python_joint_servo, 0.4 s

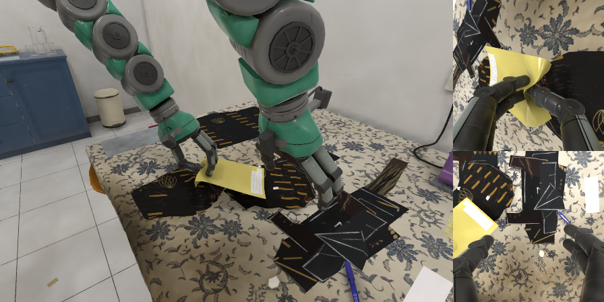R joints 3 12 6 20 -2 15 66, 747 -290 926, 35 8 -93, 22 -98 -1, 99, tips 0 -59 146, 12 58 147, -12 58 147. L joints -24 12 2 26 33 4 -41, 663 -88 845, 39 -33 -86, -76 41 -50, 0, tips 0 5 143, 12 -6 145, -12 -9 145. Camera 503 -536 1180, 37 77 -52, 90 -44 -1
right.servo_j([0.051, 0.214, 0.113, 0.347, -0.036, 0.256, 1.158])
right.gripper.move(0.099)
right.move_thumb(0.000, -0.059, 0.146)
right.move_index(0.012, 0.058, 0.147)
right.move_middle(-0.012, 0.058, 0.147)
left.servo_j([-0.417, 0.210, 0.043, 0.459, 0.571, 0.065, -0.710])
left.gripper.move(0.000)
left.move_thumb(0.000, 0.005, 0.143)
left.move_index(0.012, -0.006, 0.145)
left.move_middle(-0.012, -0.009, 0.145)

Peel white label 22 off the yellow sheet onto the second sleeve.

right.servo_j([0.076, 0.163, 0.227, 0.372, -0.132, 0.279, 0.821])
right.gripper.move(0.100)
right.move_thumb(0.000, -0.059, 0.145)
left.servo_j([-0.375, 0.185, -0.125, 0.481, 0.773, 0.061, -0.385])
left.move_thumb(0.000, 0.001, 0.141)
left.move_index(0.012, -0.002, 0.144)
left.move_middle(-0.012, -0.006, 0.144)
